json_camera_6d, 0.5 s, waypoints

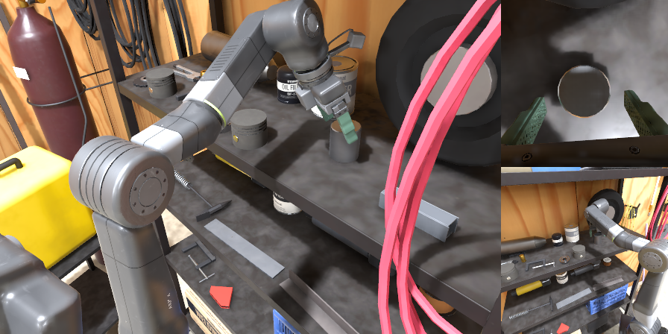R 173 -83 776, 45 66 60, 29 53 -80, 89. Camera 1829, -7 -82 -57
{"arm": {"position": [0.173, -0.083, 0.776], "rotation": [0.842, -0.538, -0.046, 0.293, 0.526, -0.798], "gripper": 0.089}}

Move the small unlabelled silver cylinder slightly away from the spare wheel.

{"arm": {"position": [0.194, -0.054, 0.803], "rotation": [0.841, -0.539, -0.047, 0.293, 0.526, -0.798], "gripper": 0.089}}
